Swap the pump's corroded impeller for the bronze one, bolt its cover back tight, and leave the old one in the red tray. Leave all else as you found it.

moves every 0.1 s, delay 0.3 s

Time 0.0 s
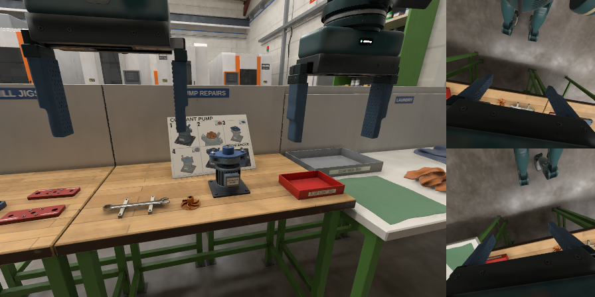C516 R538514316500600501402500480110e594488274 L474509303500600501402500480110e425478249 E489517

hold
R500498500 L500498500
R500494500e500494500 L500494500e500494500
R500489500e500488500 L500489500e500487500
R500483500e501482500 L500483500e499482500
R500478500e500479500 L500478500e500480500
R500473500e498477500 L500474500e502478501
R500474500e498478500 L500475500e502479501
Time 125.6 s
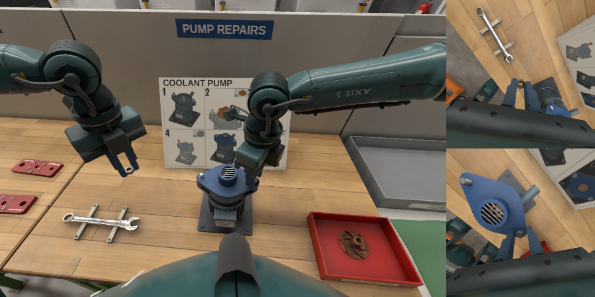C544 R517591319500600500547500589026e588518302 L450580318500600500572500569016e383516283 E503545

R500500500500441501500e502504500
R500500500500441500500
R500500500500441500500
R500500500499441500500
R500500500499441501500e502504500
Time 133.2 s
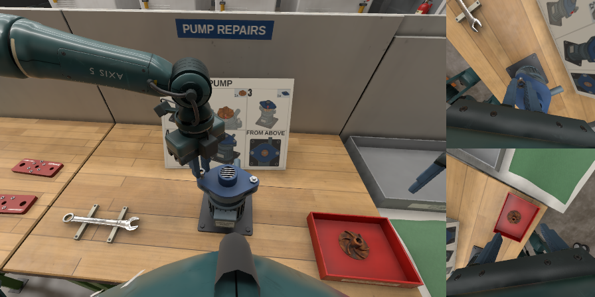C544 R595575293500600500556500417079e635537232 L488589322500600500572500569016e416513307 E503545

L500502500500524500500
L500502500500539500500
L500502500500552499500
L500502500500557499500e498507501
L500502500500558500500
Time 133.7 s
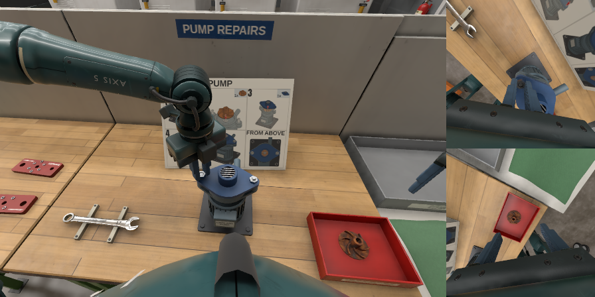C544 R595575293500600500556500417079e635537232 L488591322500600500583500555016e417515308 E503545

L500502500500559500500
L500502500499559500500
L500502500499558500500e499506501
L500502501499558499500
L500502501499559499500
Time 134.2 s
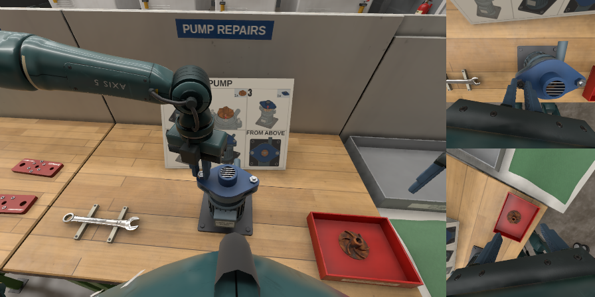C544 R595575293500600500556500417079e635537232 L488591322500600500595500469016e415518309 E503545

L500502500500559500500e499505501
L500502500500558500500
L500502500500558500500
L500502500499558499500
L500501500499558500500e498503500
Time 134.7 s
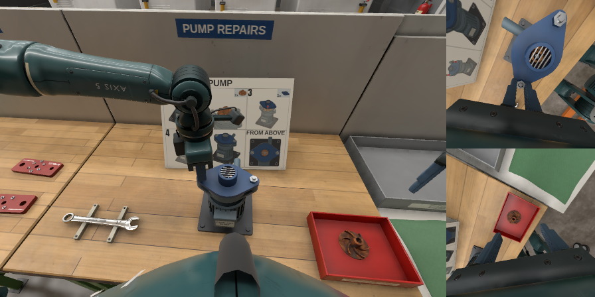C544 R595575293500600500556500417079e635537232 L488591322500600500518500402016e415521309 E503545

L500501500500558500500
L500501500500559500500
L500501500499558500500
L500501500499558500500e501504501
L500501500500558500500
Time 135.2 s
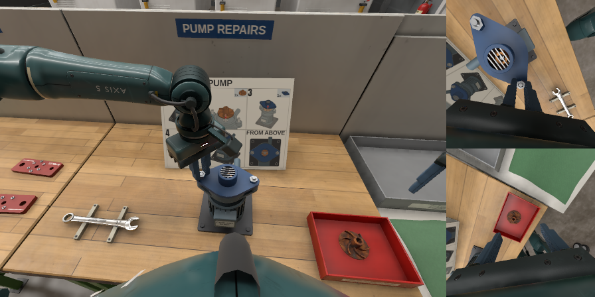C544 R595575293500600500556500417079e635537232 L488591322500600501416500445016e414523309 E503545

L500501500500556500500
L500501500499546500500
L500501500499533500500
L500501500500518500500
hold
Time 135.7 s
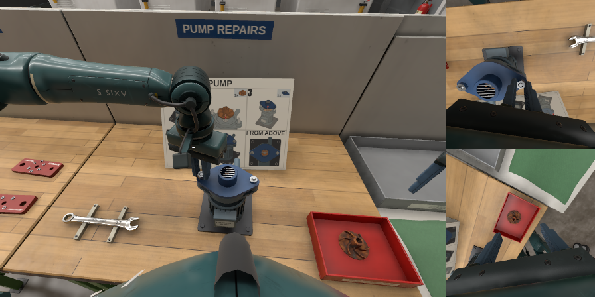C544 R595575293500600500556500417079e635537232 L488591322500600501407500538016e414526310 E503545

hold
L500501501500500500510
Le501498500
hold
hold
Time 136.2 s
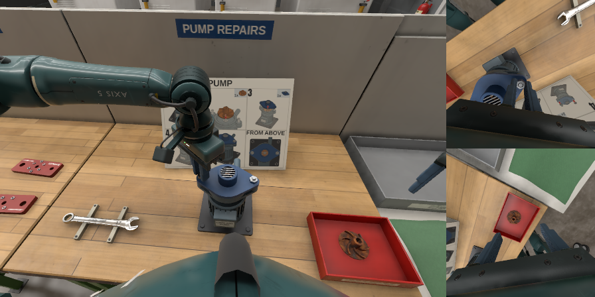C544 R595575293500600500556500417079e635537232 L488591322500600500430500572016e414527310 E503545

L500500499500497500500
L500500499500487500500
L500500500500475500500
L500500500500460500500
L500500500500448500500e499494499
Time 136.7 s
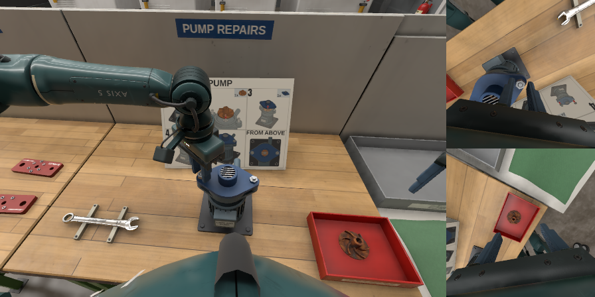C544 R595575293500600500556500417079e635537232 L488591323500600500430500572026e414527310 E503545

L500500500500442500500
L500499500500441500500
L500499500500441500500
L500500500500441500500e500494499
L500500500500441500500
